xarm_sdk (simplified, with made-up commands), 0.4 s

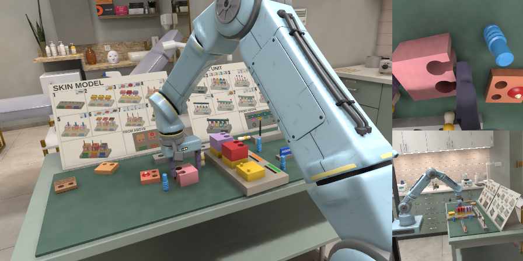R 586 111 45, 0 0 -100, -11 99 0, 65. Camera -77 265 409, 89 -30 -34, -34 -94 -7
arm.set_servo_cartesian([586.3, 111.2, 45.3, 179.9, 0.0, -173.6])
arm.set_gripper_position(770)

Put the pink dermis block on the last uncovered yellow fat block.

arm.set_servo_cartesian([586.5, 108.6, 32.7, 180.1, 0.4, -173.1])
